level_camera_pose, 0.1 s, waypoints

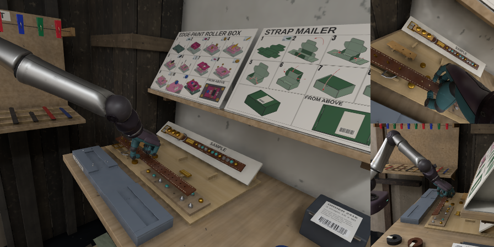R -119 350 682, -10 99 13, 76 -1 65, 15, tips 18 25 108, 18 66 106, 6 45 63, -10 42 56, -22 42 51. Base. Camera 402, 2 30 95, 100 -8 0
R470588420490599513576499565015t500500500i500500500m500500500r500500500l500500500 B500500500

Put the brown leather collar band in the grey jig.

R452588403489599513576500566000t500512494i501491497m500499501r501499501 B501500500
